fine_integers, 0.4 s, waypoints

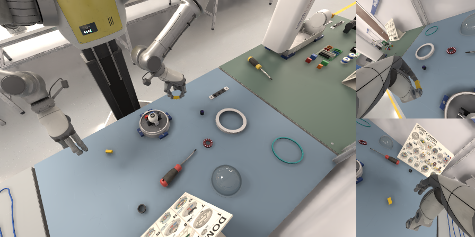R 516 -299 143, 0 0 -100, 100 0 0, 82, tips 11 2 134, 26 100 135, 7 100 135, -11 43 71. L 534 128 111, 0 0 -100, -51 -86 0, 11, tips 15 -31 134, 16 -68 135, 7 -49 68, -12 -46 60. Base. Camera 1004 -169 705, -50 31 -81, 58 81 -4
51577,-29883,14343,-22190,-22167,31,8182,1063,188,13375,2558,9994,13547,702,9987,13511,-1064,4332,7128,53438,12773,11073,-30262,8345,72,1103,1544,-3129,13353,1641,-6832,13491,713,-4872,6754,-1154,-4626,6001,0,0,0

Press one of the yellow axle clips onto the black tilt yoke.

51596,-29872,14329,-22192,-22167,28,8176,1097,182,13376,2567,10021,13570,704,10047,13516,-1064,4363,7056,53484,7715,11102,-27129,15873,45,0,1715,-5211,12672,1964,-4814,12787,710,-4897,6769,-1157,-4630,5997,2,-2,0
